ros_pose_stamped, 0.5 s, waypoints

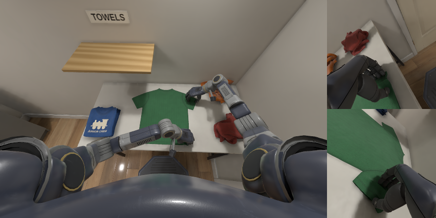R 561 -217 16, 0 0 -100, 18 98 0, 38, tips 15 19 125, 21 72 126, 4 73 125, -12 72 122, -27 74 109. L 255 -128 16, 0 0 -100, 1 100 0, 31, tips 15 -23 125, 21 -69 125, 4 -70 125, -12 -70 122, -27 -72 109. Base. Head 0 60. Camera 100 -1 695, 50 0 -87, 0 -100 0
right_pose: {position: {x: 0.5612, y: -0.2167, z: 0.0164}, orientation: {x: 0.093, y: 0.996, z: 0.000, w: 0.002}}
right_gripper: {position: 0.0381}
right_thumb: {thumb_x: 0.0150, thumb_y: 0.0193, thumb_z: 0.1247}
right_index: {index_x: 0.0210, index_y: 0.0719, index_z: 0.1258}
right_middle: {middle_x: 0.0041, middle_y: 0.0728, middle_z: 0.1252}
right_ring: {ring_x: -0.0124, ring_y: 0.0724, ring_z: 0.1217}
right_little: {little_x: -0.0273, little_y: 0.0743, little_z: 0.1091}
left_pose: {position: {x: 0.2555, y: -0.1277, z: 0.0160}, orientation: {x: 0.006, y: 1.000, z: -0.001, w: 0.003}}
left_gripper: {position: 0.0315}
left_thumb: {thumb_x: 0.0146, thumb_y: -0.0232, thumb_z: 0.1248}
left_index: {index_x: 0.0209, index_y: -0.0693, index_z: 0.1254}
left_middle: {middle_x: 0.0042, middle_y: -0.0700, middle_z: 0.1255}
left_ring: {ring_x: -0.0123, ring_y: -0.0697, ring_z: 0.1217}
left_little: {little_x: -0.0274, little_y: -0.0716, little_z: 0.1091}
base: {forward: 0.0000, left: 0.0000, turn_left: 0.000}
head: {pan: -0.002, tilt: 1.046}

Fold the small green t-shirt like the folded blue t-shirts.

right_pose: {position: {x: 0.5615, y: -0.2103, z: 0.0147}, orientation: {x: 0.092, y: 0.996, z: 0.000, w: 0.001}}
right_gripper: {position: 0.0202}
right_thumb: {thumb_x: 0.0149, thumb_y: 0.0287, thumb_z: 0.1237}
right_index: {index_x: 0.0211, index_y: 0.0599, index_z: 0.1249}
right_middle: {middle_x: 0.0041, middle_y: 0.0632, middle_z: 0.1251}
right_ring: {ring_x: -0.0124, ring_y: 0.0628, ring_z: 0.1217}
right_little: {little_x: -0.0274, little_y: 0.0648, little_z: 0.1091}
left_pose: {position: {x: 0.2555, y: -0.1203, z: 0.0147}, orientation: {x: 0.006, y: 1.000, z: -0.002, w: 0.002}}
left_gripper: {position: 0.0128}
left_thumb: {thumb_x: 0.0146, thumb_y: -0.0338, thumb_z: 0.1248}
left_index: {index_x: 0.0209, index_y: -0.0598, index_z: 0.1254}
left_middle: {middle_x: 0.0042, middle_y: -0.0605, middle_z: 0.1255}
left_ring: {ring_x: -0.0123, ring_y: -0.0602, ring_z: 0.1217}
left_little: {little_x: -0.0275, little_y: -0.0620, little_z: 0.1091}
head: {pan: -0.003, tilt: 1.044}
